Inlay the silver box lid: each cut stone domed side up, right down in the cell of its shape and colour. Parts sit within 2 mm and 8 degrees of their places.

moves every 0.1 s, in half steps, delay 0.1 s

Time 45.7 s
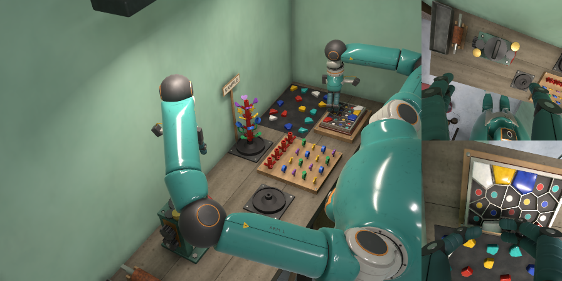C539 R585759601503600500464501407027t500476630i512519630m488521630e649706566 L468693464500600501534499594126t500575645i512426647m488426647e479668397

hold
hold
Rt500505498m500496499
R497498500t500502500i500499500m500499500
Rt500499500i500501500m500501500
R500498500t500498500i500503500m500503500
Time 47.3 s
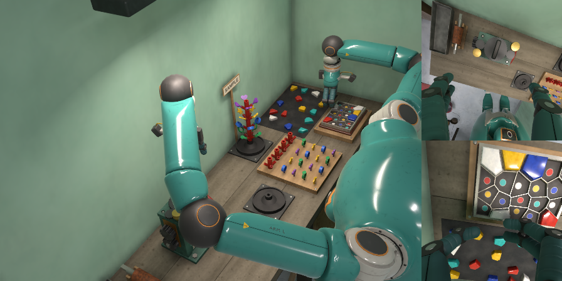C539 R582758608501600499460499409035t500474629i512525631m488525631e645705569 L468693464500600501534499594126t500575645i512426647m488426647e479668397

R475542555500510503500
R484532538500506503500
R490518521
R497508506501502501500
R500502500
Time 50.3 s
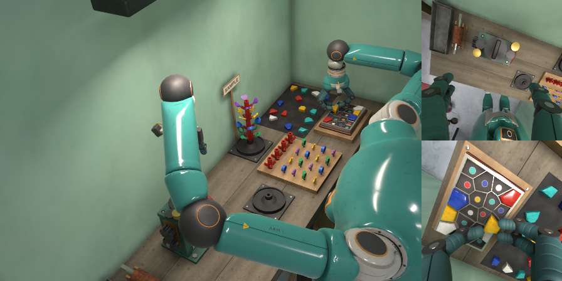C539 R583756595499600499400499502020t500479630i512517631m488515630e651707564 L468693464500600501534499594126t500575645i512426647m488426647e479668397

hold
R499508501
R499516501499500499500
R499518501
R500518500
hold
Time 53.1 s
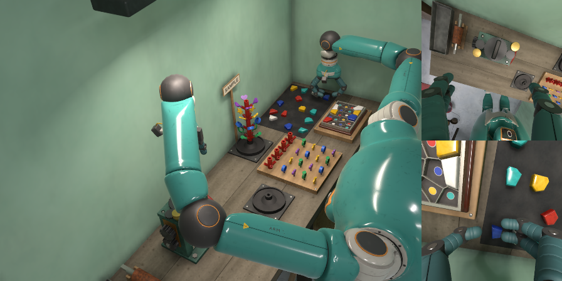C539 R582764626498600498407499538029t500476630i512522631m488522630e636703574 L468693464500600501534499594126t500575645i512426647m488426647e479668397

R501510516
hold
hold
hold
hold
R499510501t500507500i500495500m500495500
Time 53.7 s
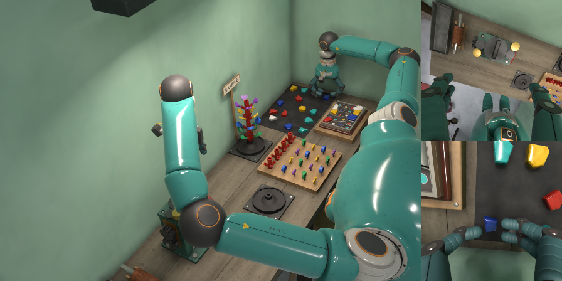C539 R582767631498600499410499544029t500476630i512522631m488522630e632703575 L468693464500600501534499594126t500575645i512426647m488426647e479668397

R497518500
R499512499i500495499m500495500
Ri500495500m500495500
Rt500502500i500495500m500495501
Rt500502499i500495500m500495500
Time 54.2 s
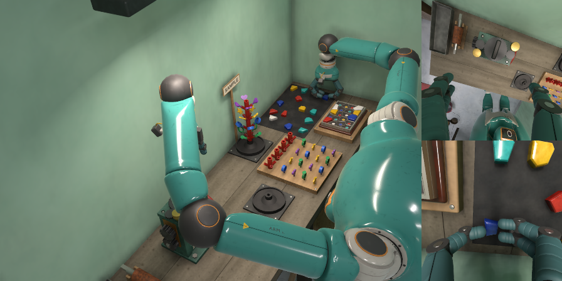C539 R582769631498600499410498544017t500483630i512517630m488517630e632704576 L468693464500600501534499594126t500575645i512426647m488426647e479668397

Rt500498499i500500499m500495500
Ri500500499m500495500
Rm500495500
Ri500501500m500495500
Rt500503499i500499500m500499499
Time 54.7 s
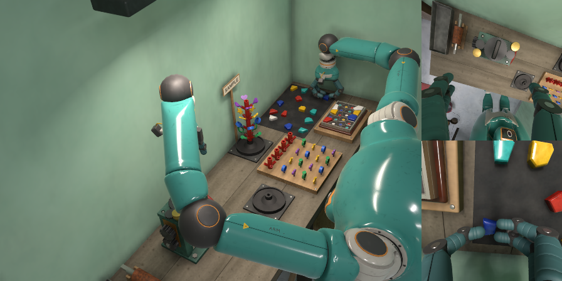C539 R582769631498600499410498543015t500481630i512515630m488510631e632704576 L468693464500600501534499594126t500575645i512426647m488426647e479668397

R502490493499488499500t500506498i500497499m500499498
R500476486499472499500t500508497i500496498m500497497
R496458473500444500500t500505498i500497499
R496444459500418500500
R495442452500404500500
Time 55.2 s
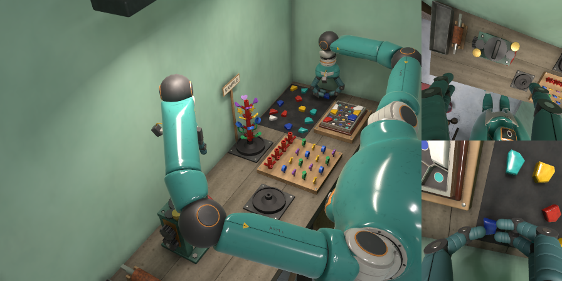C539 R582764628498600499402498522014t500482630i512515630m488511631e635703574 L468693464500600501534499594126t500575645i512426647m488426647e479668397

R496450450500400500500t500506497i500496498m500495497
R494468450500398500500
R494488450499398499500
R495498449499398499500
R496500450499398501500
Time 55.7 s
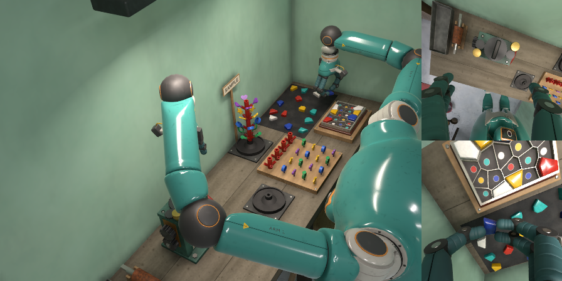C539 R581753614498600499424498435014t500482630i512515630m488511631e642703571 L468693464500600501534499594126t500575645i512426647m488426647e479668397

R496500450499398501500
R494502450499398499500
R494502450499398499500e516500490
R494502450499398501500
R495508449499398501500
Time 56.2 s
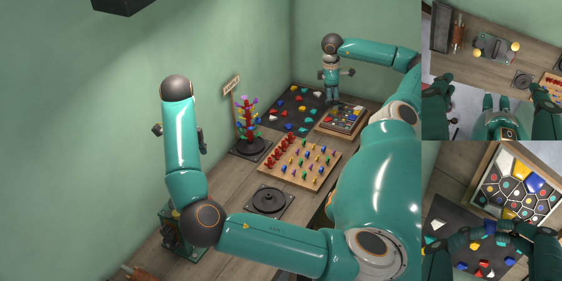C539 R580753601499600499509499400014t500482630i512515630m488511631e647705568 L468693464500600500534499594126t500575645i512426647m488426647e479668397

R496514450500402500500
R496512462500422500500
R498510475499446499500
R499506487497472500500
hold
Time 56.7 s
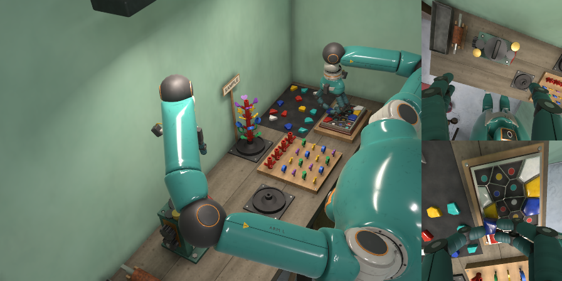C539 R579756590499600498576500435014t500482630i512515630m488511631e649707566 L468693464500600501534499594126t500575645i512426647m488426647e479668397

hold
R499508499501496501500
R499514499503492503500
R501514499501494501500
R503508500
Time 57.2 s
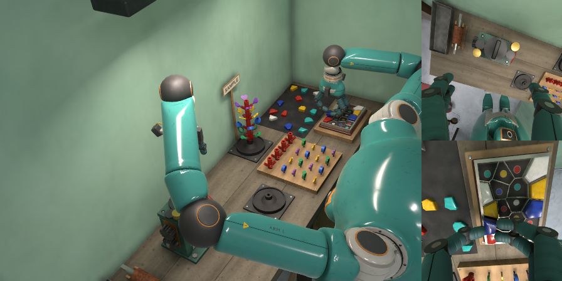C539 R579758589498600498581501441014t500482630i512515630m488511631e650708565 L468693464500600501534499594126t500575645i512426647m488426647e479668397

R500504500
hold
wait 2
Rt500503498i500498499m500497498
R500502500t500499500i500499500m500499500
Rt500498500i500502500m500502500
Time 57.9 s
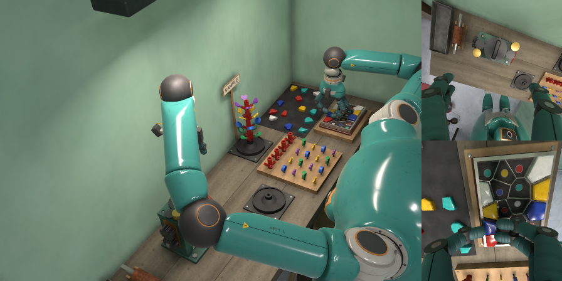C539 R579759589498600498581501442014t500482630i512515630m488511631e650709565 L468693464500600501534499594126t500575645i512426647m488426647e479668397

R500498500t500497500i500503500m500503500
Rt500496500i500505500m500505500
Rt500499500i500503500m500507500
hold
hold
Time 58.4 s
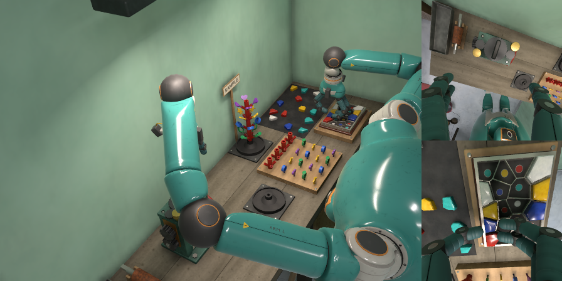C539 R579759589498600498581501442022t500479630i512519630m488517631e650709565 L468693464500600501534499594126t500575645i512426647m488426647e479668397

R499494504501502499500t500498500i500503500m500504500
R494488511501506499500t500494500i500507500m500507499
R483486537500516500500i500506500
R467488563500530500500
R456494584500540500500m500502500
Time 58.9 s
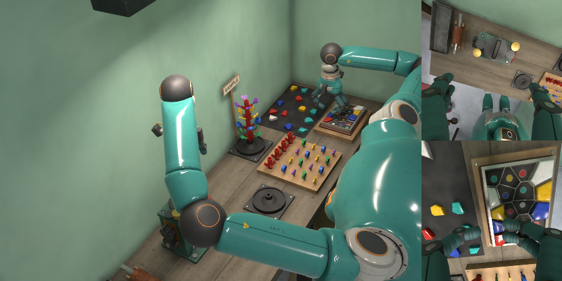C539 R576756594498600499576501435033t500474630i512525631m488524630e648707567 L468693464500600501534499594126t500575645i512426647m488426647e479668397

R449500594500544500500
R448508598500546500500
R449516594500546500500
R461522577500538500500e419446523
R471526559501528501500e426438513
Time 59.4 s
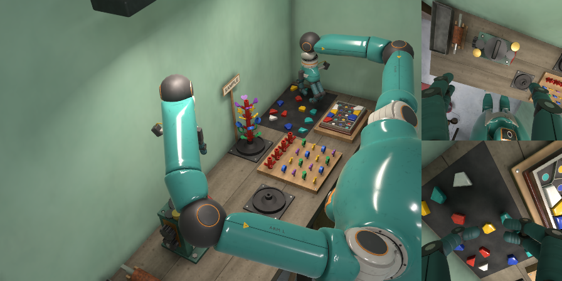C539 R563758619499600497543498410035t500473630i512525631m488525630e627697577 L468693464500600501534499594126t500575645i512426647m488426647e479668397

R475528549501522501500e421430505
R477528545500520500500e397426497
R478524544503520500500
R480524539503518500500
R486514522501510501500
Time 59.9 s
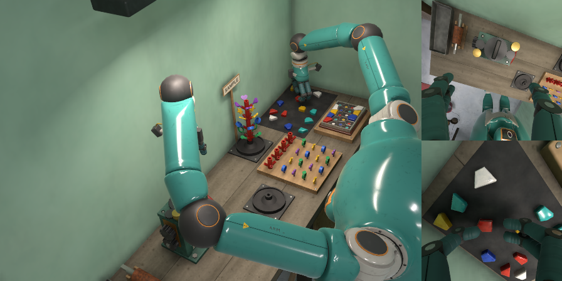C539 R557765632499600498523499403035t500473630i512525631m488525630e602679578 L468693464500600500534499594126t500575645i512426647m488426647e479668397

hold
hold
hold
hold
hold
R499510499t500506500i500495500m500495500
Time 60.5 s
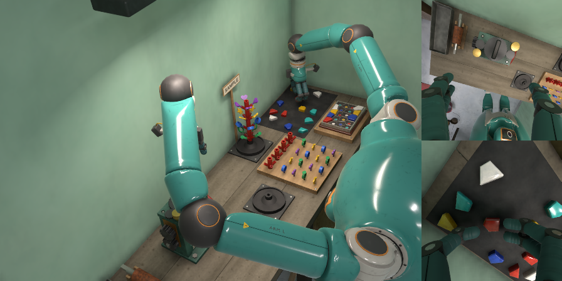C539 R555766634498600499520499402035t500473630i512525631m488525630e595679577 L468693464500600501534499594126t500575645i512426647m488426647e479668397

R500518497
R499514499t500505500i500495500m500495500
R499502501t500503500i500495500m500495500
Ri500495500m500495500
Rt500502500i500495500m500495500
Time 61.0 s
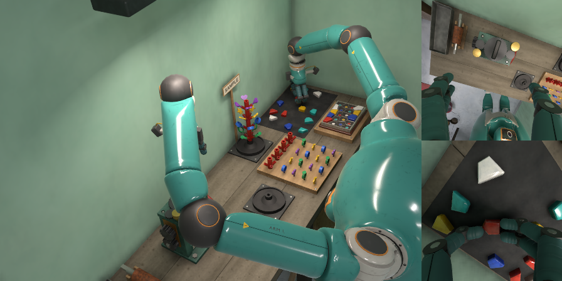C539 R555769634498600499520499402024t500479630i512520631m488520630e593680577 L468693464500600501534499594126t500575645i512426647m488426647e479668397

Rt500497499i500501500m500498500
Rt500501498i500499499m500499499
R503498497t500504497i500498498m500499498
R512486486500496500500t500507497i500495498m500496498
R520472472499490501500t500506498
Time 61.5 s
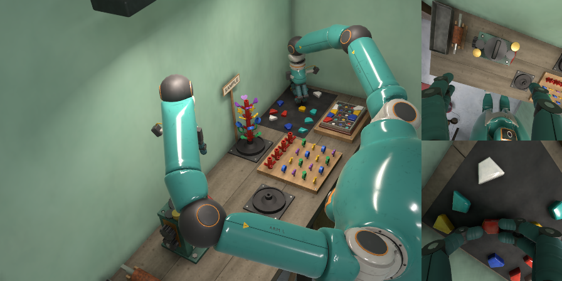C539 R555768633498600499520499402022t500478629i512518630m488517630e594680577 L468693464500600501534499594126t500575645i512426647m488426647e479668397

R523470461499484501500e614540509
R525474457500482500500
R529470461501484499500i500495498
R526468458501482499500
R538464441500476500500
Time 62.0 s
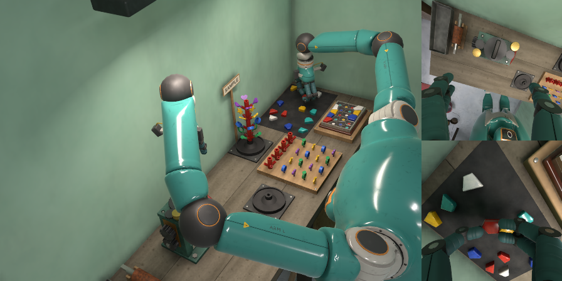C539 R561761623497600498533499406022t500478630i512518631m488517630e620690578 L468693464500600501534499594126t500575645i512426647m488426647e479667397

R553458420500468500500
R562468412500464500500
R562486409499462499500
R559500406499462499500e576526454
R559502406499462499500
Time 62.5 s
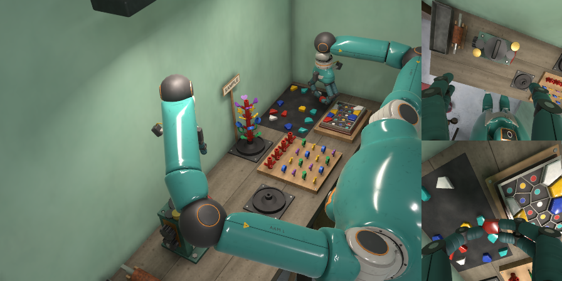C539 R575753603498600499559501419022t500478630i512518630m488517630e643702570 L468693464500600501534499594126t500575645i512426647m488426647e479667397

R558506407497462500500
R556514409496464499500
R543516427497470500500
R530514451497480500500
R515510475497490500500
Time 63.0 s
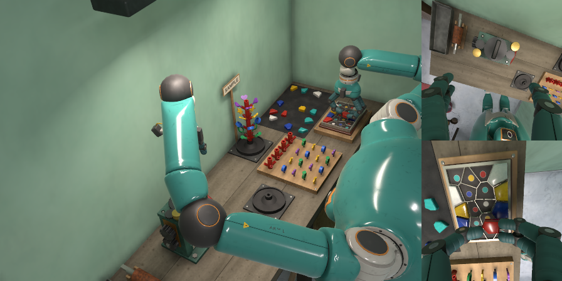C539 R591755580498600499582501443022t500478630i512518630m488517630e661709555 L468693464500600501534499594126t500575645i512426647m488426647e479667397

hold
hold
R500500500499500499500
hold
R500506500
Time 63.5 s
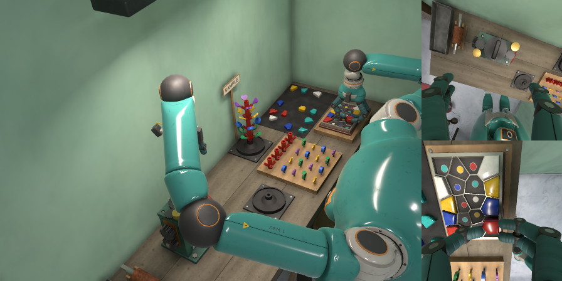C539 R592756576498600498584501446022t500478630i512518630m488517630e663710553 L468693464500600501534499594126t500575645i512426647m488426647e479667397

R499514501501498499500
R499518501
R500518500
R500512500
hold
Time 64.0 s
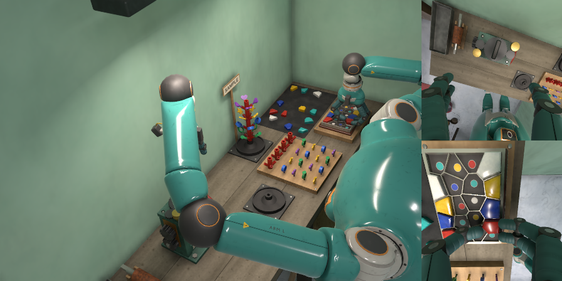C539 R592760576499600499585500447022t500478630i512518630m488517630e663710553 L468693464500600501534499594126t500575645i512426647m488426647e479667397

R500500500
hold
Ri500496499m500497499
Rt500502499i500498500m500499500
R500498500t500499500i500501500m500501500
Rt500498500i500502500m500502500
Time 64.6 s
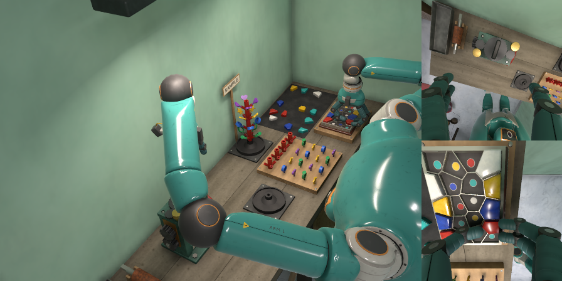C539 R592760576499600499585500447022t500479630i512518631m488517631e663711553 L468693464500600501534499594126t500575645i512426647m488426647e479667397

Rt500496500i500504500m500504500
Rt500496500i500506500m500506500
hold
Rt500499500
R500498500t500510500i500493500m500493500
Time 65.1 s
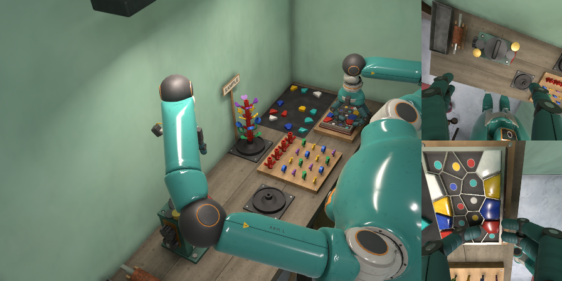C539 R592760576499600499585500447031t500475630i512523631m488523631e663711553 L468693464500600501534499594126t500575645i512426647m488426647e479667397

R499492501500498500500t500514500i500488500m500488500
R496484510501492501500i500488500
R485478534503482500500t500500498i500501499m500502499
R472478563506472500500t500498497i500504498m500504498
R459486590510464502500t500503497i500498498m500498498
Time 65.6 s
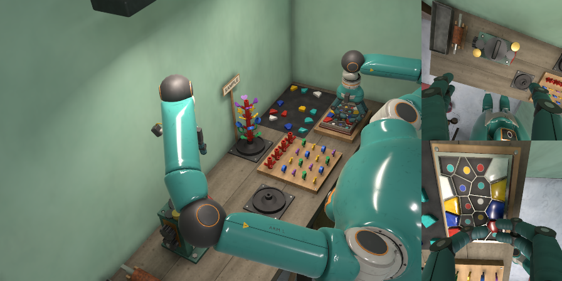C539 R591757580499600500588501453011t500485630i512514631m488514631e661709555 L468693464500600501534499594126t500575645i512426647m488426647e479667397

R452496605513460502500t500499501i500500501m500500501
R450500612511458500500t500504501i500496501m500497501
R450500612513458499500i500496501m500497501
R450500612514458500500t500501500i500499500m500499500
R450502612516458499500t500502499i500498499m500498499
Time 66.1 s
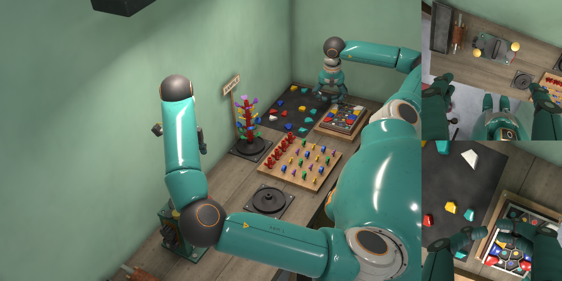C539 R578755607496600508599505488011t500486629i512514631m488514630e647704568 L468693464500600501534499594126t500575645i512426647m488426647e479667397

R449506611514458497500t500499500i500499500m500501500
R450514607514462497500t500501500i500498500m500499500
R458526594513474499500t500502499i500497499m500497499
R463534580510484499500t500504498i500496498m500496499e422448517
R469534566508490500500t500499501i500500501m500501501e408426511
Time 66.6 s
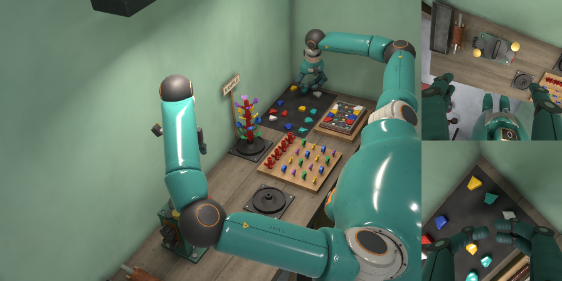C539 R565758636493598518598503522007t500487629i512511630m488512630e626696577 L468693464500600501534499594126t500575645i512426647m488426647e479667397

R478528552507496502500t500500501i500499500m500500501e404424501
R484522541506500503500t500499502i500502501e404442496
R491512525e438472496
Re477490497
hold
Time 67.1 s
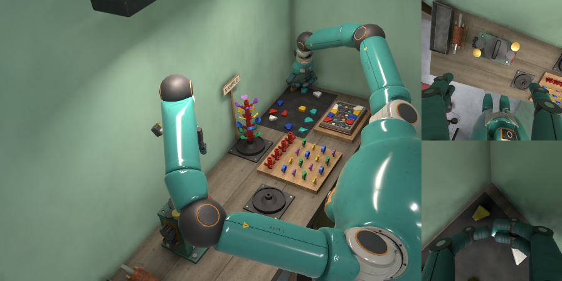C539 R560764649492597523597502525006t500488630i512511630m488511630e603680578 L468693464500600501534499594126t500575645i512426647m488426647e479667397

hold
R499510499501500499500
R499518496
R500514492
R500504483
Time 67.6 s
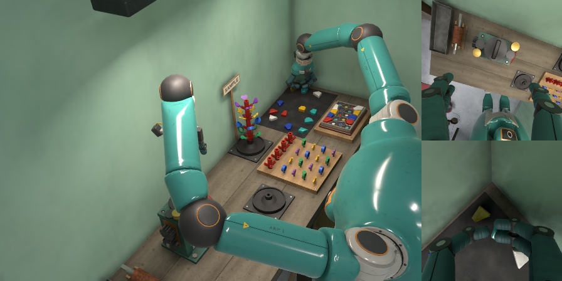C539 R560766649492597524597502525006t500488630i512511630m488511630e602680578 L468693464500600501534499594126t500575645i512426647m488426647e479667397

R499502473499502501500
R496502465m500500501e572546505
R496502462
R499498467
R499490479m500501502
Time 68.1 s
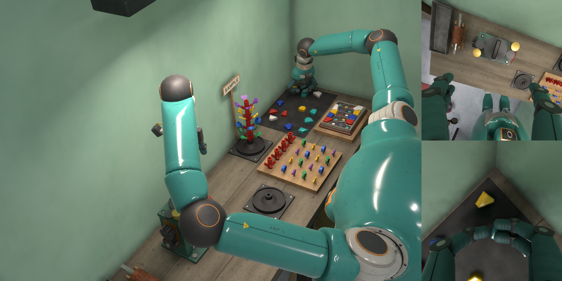C539 R559767641491597523597503525006t500488630i512511630m488510630e615687579 L468693464500600501534499594126t500575645i512426647m488426647e479668397

R500484492m500501501
R500488500
R501496501m500500499
hold
hold
